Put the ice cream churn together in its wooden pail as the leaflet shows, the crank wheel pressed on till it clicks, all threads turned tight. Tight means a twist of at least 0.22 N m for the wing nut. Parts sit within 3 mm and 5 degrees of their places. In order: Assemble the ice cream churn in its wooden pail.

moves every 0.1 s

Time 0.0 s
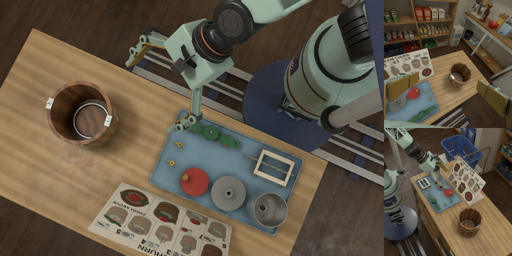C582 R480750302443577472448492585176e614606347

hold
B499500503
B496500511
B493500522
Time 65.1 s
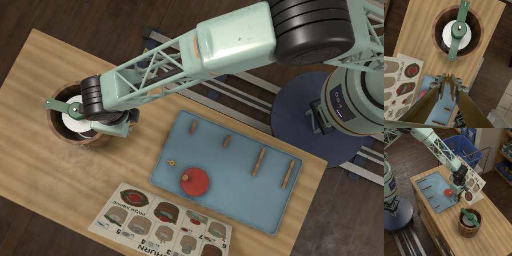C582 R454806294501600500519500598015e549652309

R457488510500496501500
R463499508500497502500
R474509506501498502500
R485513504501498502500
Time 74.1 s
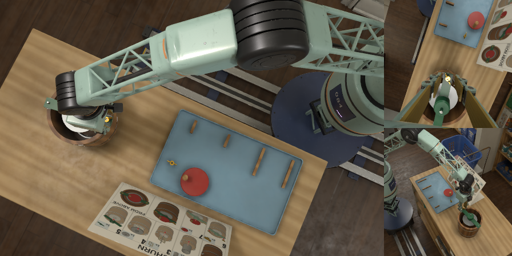C582 R439816299500600500486500401044e536665311

R500500500500462500500
R500500500500461500500
R500500500500461500500
R500500500500461500500
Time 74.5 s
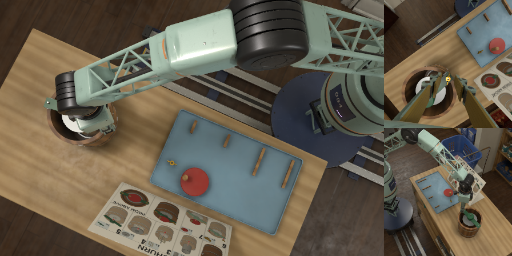C582 R439816299500600500545500411044e536665311

R500500500500461500500
R500500500500461500500
R500500500500461500500
R500500500500461501500
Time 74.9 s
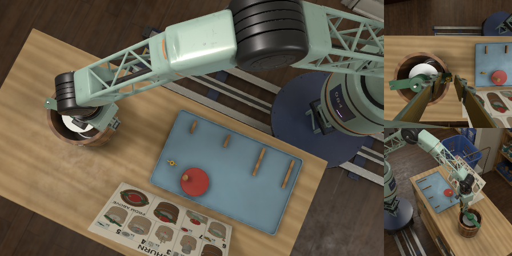C582 R439816299500600500588500452044e536665311

R500500500500461501500
R500499500500461500500
R500500500500462500500
R500500500500462500500
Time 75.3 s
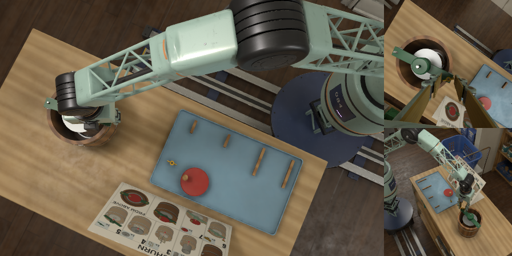C582 R439816299500600500599500511044e537665311

R500500500500461500500
R500500500500461500500
R500500500500461500500
R500500500500461500500
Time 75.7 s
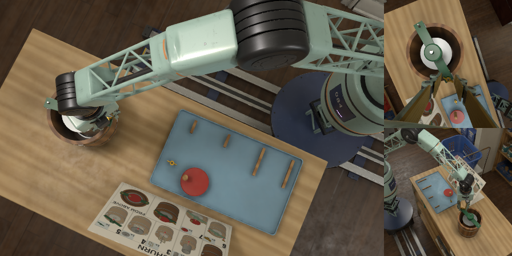C582 R439815299500600500575500566044e537665311

R500501500500461500500
R500500500500461500500
R500499500500465500500
R500500500500477500500
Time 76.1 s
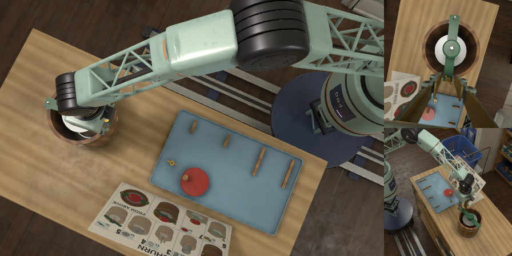C582 R439815299500600500526500597044e537665311

R500501500500489500460
R500500500500496500460
R500499500500499500460
hold
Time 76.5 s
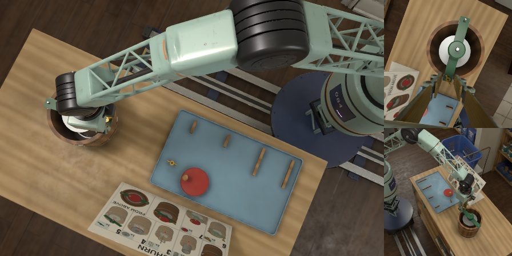C582 R439815299500600500515500599034e537665311

R500500500500500500466
hold
hold
hold
hold
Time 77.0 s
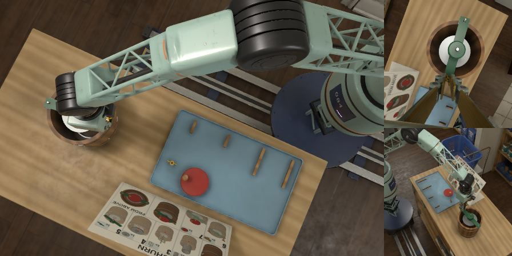C582 R439815299500600500515500599014e537665311

R500500500500517500500
R500500500500534500500
R500500500500539500500
R500500500500539500500
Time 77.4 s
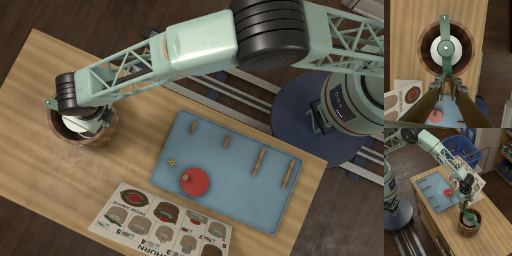C582 R439815299500600500553500585014e537665311

R500500500500539500500
R500500499500539500500
R499500499500540500500
R499500499500540500500
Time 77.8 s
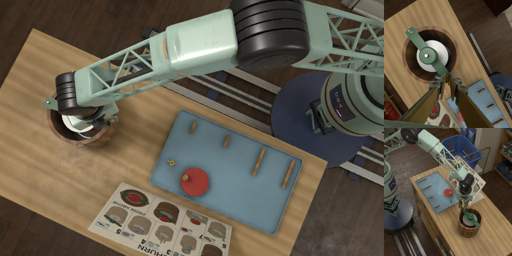C582 R439816299500600500592500538014e537665311

R499500499500539500500
R499500499500538500500
R499500499500539500500
R499500499500539500500
